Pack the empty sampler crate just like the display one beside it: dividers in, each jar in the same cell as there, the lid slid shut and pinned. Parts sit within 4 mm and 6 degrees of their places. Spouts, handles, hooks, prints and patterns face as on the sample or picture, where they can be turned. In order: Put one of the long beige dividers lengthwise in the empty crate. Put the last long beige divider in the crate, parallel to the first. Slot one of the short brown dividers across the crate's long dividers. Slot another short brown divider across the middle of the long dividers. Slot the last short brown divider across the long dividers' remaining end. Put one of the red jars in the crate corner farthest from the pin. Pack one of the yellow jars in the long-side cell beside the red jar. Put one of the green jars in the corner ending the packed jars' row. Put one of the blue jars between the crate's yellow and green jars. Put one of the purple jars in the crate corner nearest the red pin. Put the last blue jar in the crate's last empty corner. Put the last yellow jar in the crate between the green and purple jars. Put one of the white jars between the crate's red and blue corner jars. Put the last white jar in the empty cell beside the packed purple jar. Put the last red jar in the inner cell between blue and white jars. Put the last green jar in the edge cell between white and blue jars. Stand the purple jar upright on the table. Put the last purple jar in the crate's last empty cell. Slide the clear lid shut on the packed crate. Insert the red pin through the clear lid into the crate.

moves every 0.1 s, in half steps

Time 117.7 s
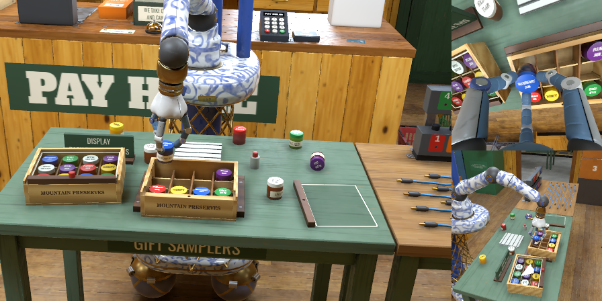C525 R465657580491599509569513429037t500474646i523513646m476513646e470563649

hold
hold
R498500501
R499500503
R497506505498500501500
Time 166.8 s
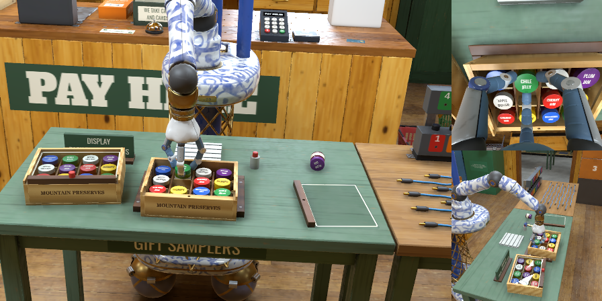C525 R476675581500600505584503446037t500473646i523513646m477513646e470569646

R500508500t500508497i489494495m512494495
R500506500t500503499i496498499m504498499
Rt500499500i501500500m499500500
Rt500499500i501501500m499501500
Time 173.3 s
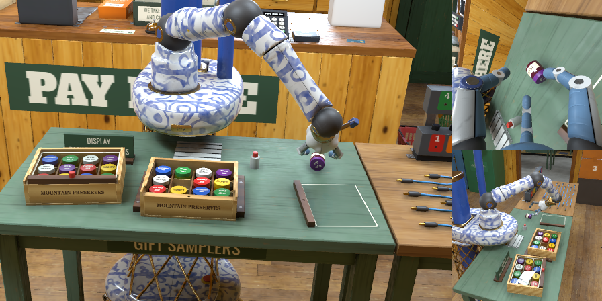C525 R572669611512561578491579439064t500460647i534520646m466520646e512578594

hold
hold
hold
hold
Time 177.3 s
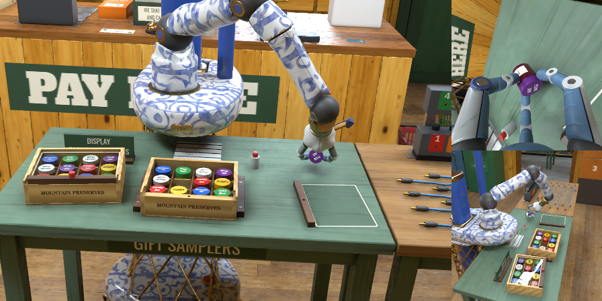C525 R572677617509580559490559420037t500478644i526512646m474513646e516567603

R490488501459496504500
R489488499461496504500m519495493
R490488501459496504500
R490490501460496506500t500505498
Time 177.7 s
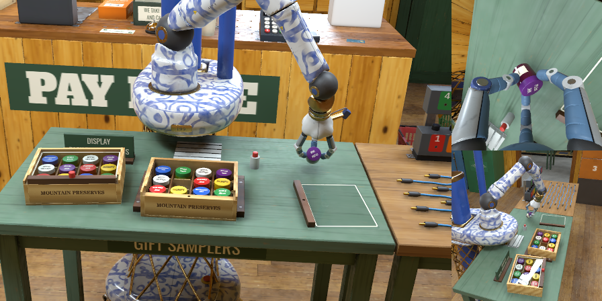C525 R570676616506593537491537408037t500478644i526512646m474513646e518555616

R490490501460496506500
R491492499462496506500
R494492500468498504500
R494494502474498504500i481495493m519495493
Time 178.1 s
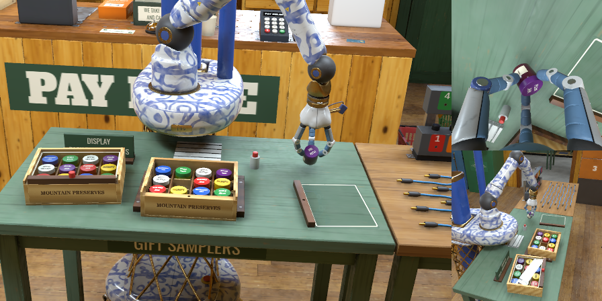C525 R568674615502599510493510401037t500478644i526512646m474513646e521548631

R496496501484498503500
R498498501492500502500
Rm519496493
Ri480496493
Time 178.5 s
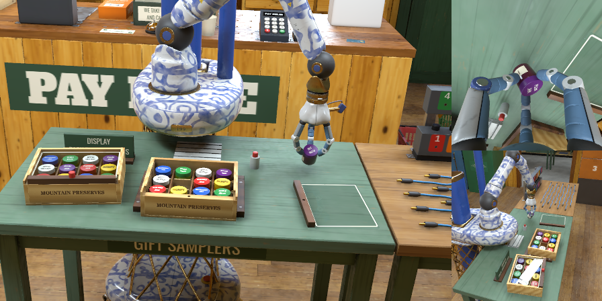C525 R567674615500600500493500400037t500478644i526512646m474513646e522547637

R500498500
hold
Rt500504498
Ri480495492m520496492
hold
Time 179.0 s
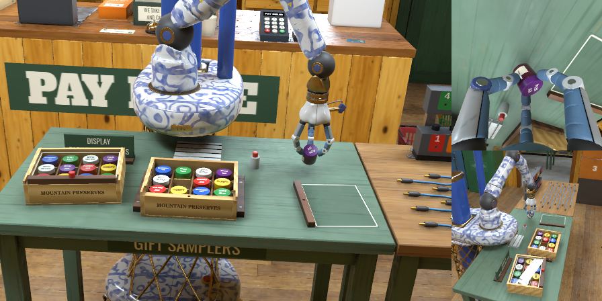C525 R567674615500600500493500400037t500478644i526513646m474513646e522547637

Rt500504499
hold
Ri480496493e494500487
Ri480496492e489500472
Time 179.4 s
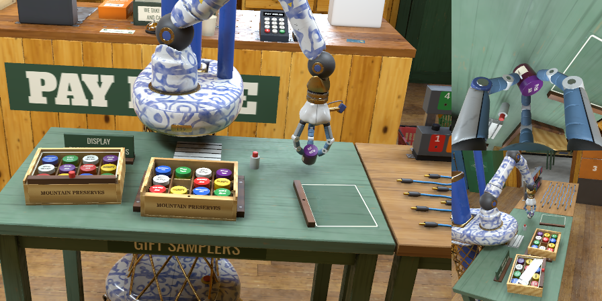C525 R567674615500600500493500400037t500478644i526513646m474514646e522547636

Re485500465
Re490502474
R498500501496498499500
R497502499490498501500
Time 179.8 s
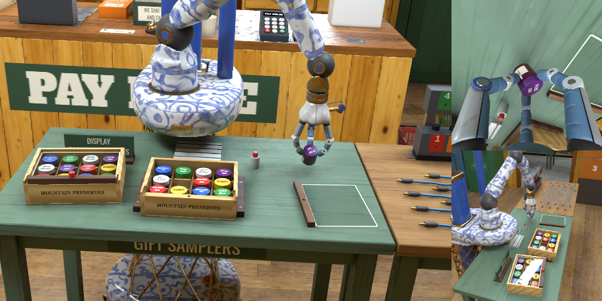C525 R567674615500600499493499400037t500478644i526513646m474514646e520547631

R496506499482498502500t500503498
R493510498473498500500
R493512498466496500500t500503499
R493512498463494501500i480497492
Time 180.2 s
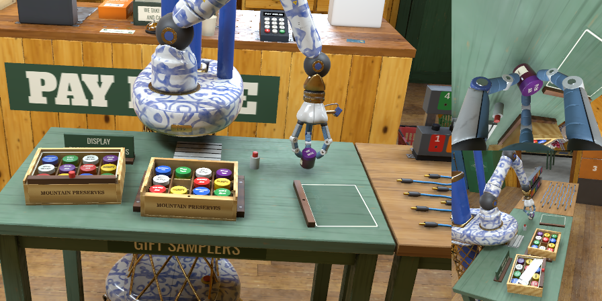C525 R566676614500598479496479402038t500478644i526513646m474514646e525547644

R491512497461494504500
R492510496463496503500
R492510496465496501500
R495510497471496501500
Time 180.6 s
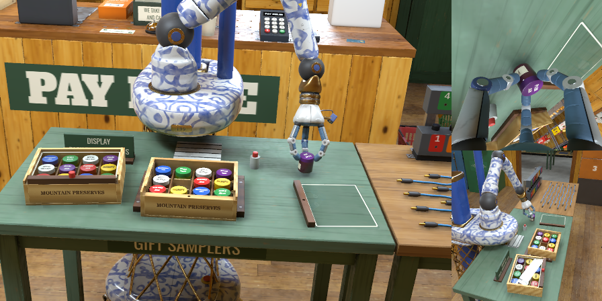C525 R564679613499590456499456410038t500478644i526513646m474514646e531552666

R496508499480498502500
R497508499488500502500t500502499i479497492
R499510498494500500500
R500508500
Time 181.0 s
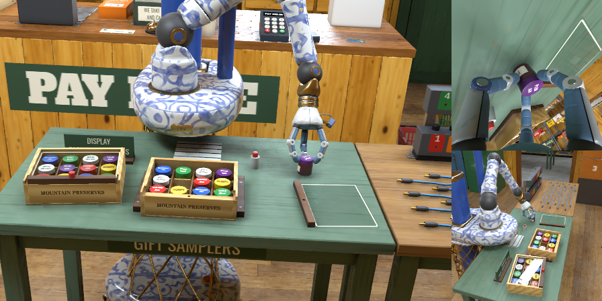C525 R564681613499586449500449414038t500478644i526513646m474514646e533558675

hold
R498502501t500501500i490498497m510498497
Rt500500501i499500500m501500500
R500500500t500499500i501500500m499500500
Rt500498500i501501500m499501500
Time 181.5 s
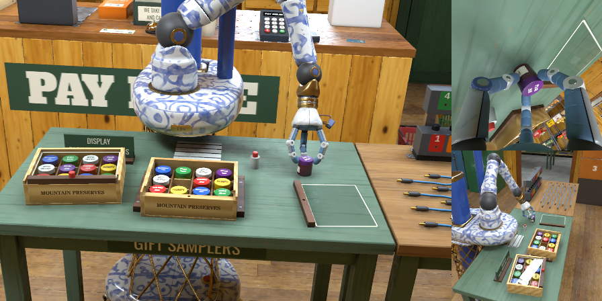C525 R564681613499586449500449414041t500477645i528514646m472514646e534559676

Rt500497500i501501500m499501500
Rt500497500i502501500m499501500
Rt500490501i506504500m495504500
Rt500490501i505504500m495505500
Rt500491501i502503500m497503500
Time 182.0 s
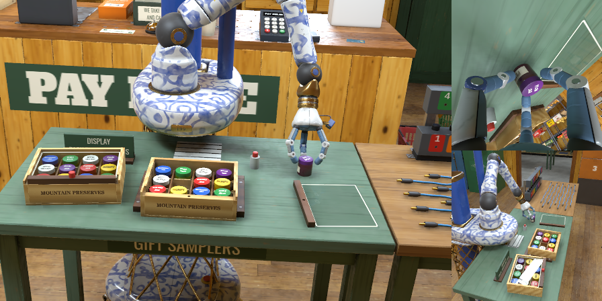C525 R564681613499586449500449414051t500470645i531516646m469517646e534559676

Rt500495501m500501500
hold
hold
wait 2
R500492500
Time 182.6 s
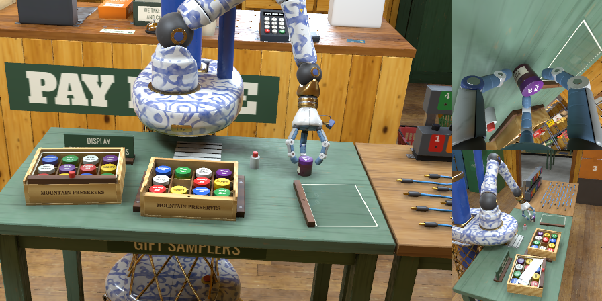C525 R564681613499586449500449414058t500463646i532518646m467519646e534559676

R500480500e490480488
R500460500500498500500
R499444498501496502500
R499444498504488507500
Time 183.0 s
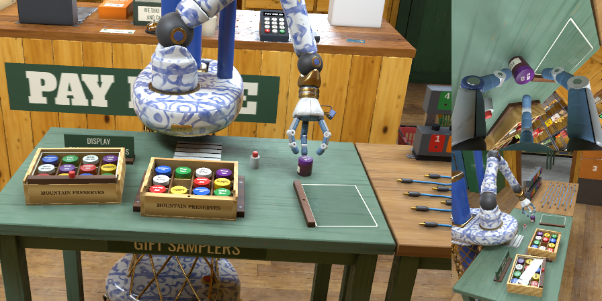C525 R564672613500586449503449414058t500463646i532518646m467519646e530552674

R499458498507476515500
R499478498511462522500
R499492496515448529500t500502500i498499500m502499500
R501498496520436529500i497498500m503498500
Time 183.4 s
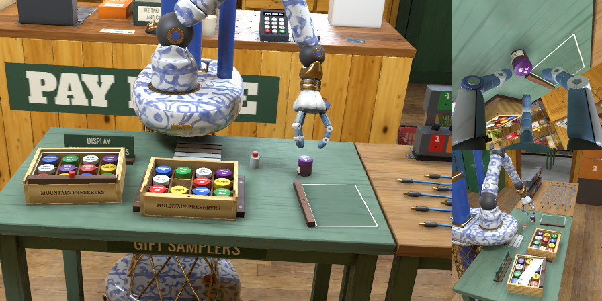C525 R564668612499590457538460416056t500464646i531518646m468518646e525545663

R501500496522428531500t500509498i488493497m512493497
R501500496522426529500t500501500i499500500m501499500
R501498496521424527500t500507499i492496498m508495498
R501498496522422524500t500497501i504503501m496503501
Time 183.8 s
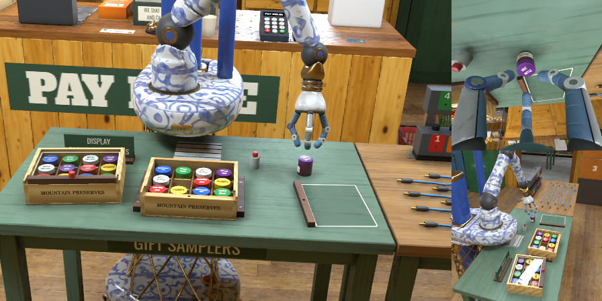C525 R564668612500595470583484446042t500470645i524514645m475514645e520542646

R500498494521422521500i504502501
R500500494523420518500m495503502
R501500496522420516500
R501500496521420512500
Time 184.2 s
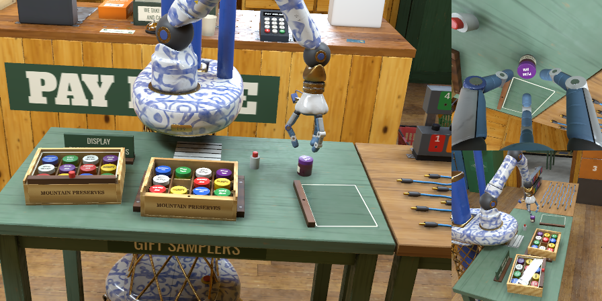C525 R564668611499599485600500500052t500466646i529517646m470517647e515542630

R499500496521422508500
R499498496520428504500
R499500496518436503500
R501500496511452503500
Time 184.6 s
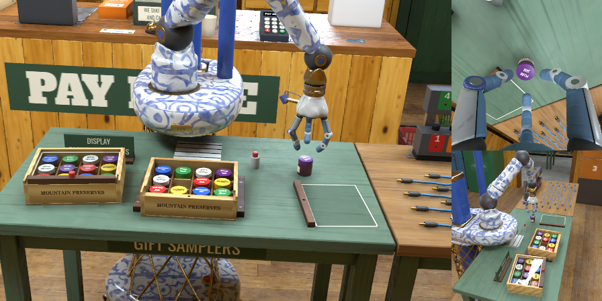C525 R564668610500600498588501548052t500466646i529517646m470517647e509545617

R501500497507470502500
R500500500504486499500
R498500501502494499500
hold
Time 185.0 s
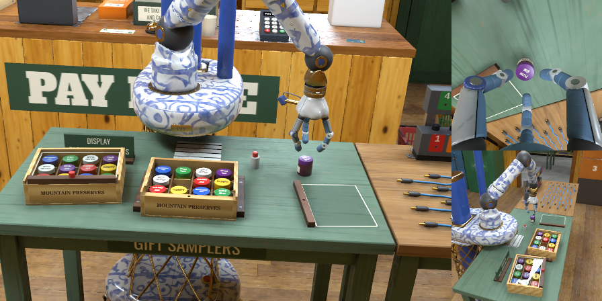C525 R564668610500600500583500556052t500466646i529517646m470517647e508547614

R500500500
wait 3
R499500498
R499502496
R497508497500502500500
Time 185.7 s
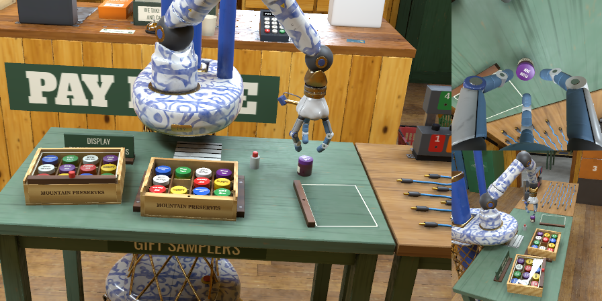C525 R564668610500600500583500556052t500466646i529517646m470517647e508547613

R497518497
R499528498
R499532498
R500534500
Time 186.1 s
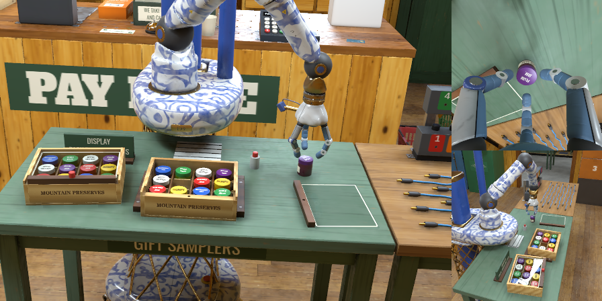C525 R564673609500600500583500556052t500466646i529517646m470517647e510550612

R500530500t500502500i498499500m503498499
R500522500t500504500i496498500m505497499
R498510501m505497500
R498504501t500504500i496498500m504498500
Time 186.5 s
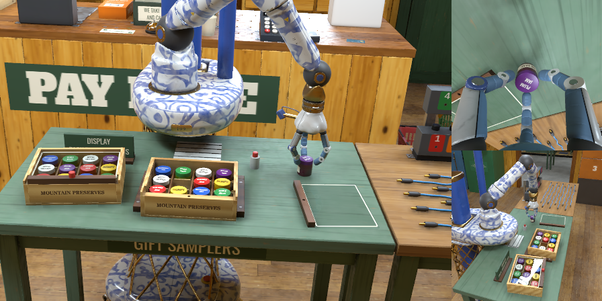C525 R564678609500600500583500556046t500469646i527516646m473515646e512553611

Rt500504500i497498500
Rt500505499i493496498m507496498
Rt500511496i485492494m515491493
R500498500t500514494i481489491m519489490
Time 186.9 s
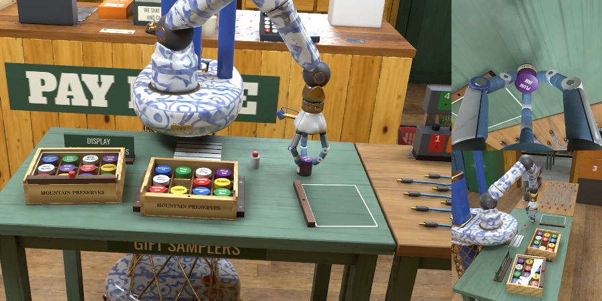C525 R564679609500600500583500556037t500473646i523513646m477513646e512553611

R500492500t500513495i484491493m517491492
R500482500t500511495i485492493m515492493
R495458497500506500500t500511496m514492494
R487434493500514500500i486492494
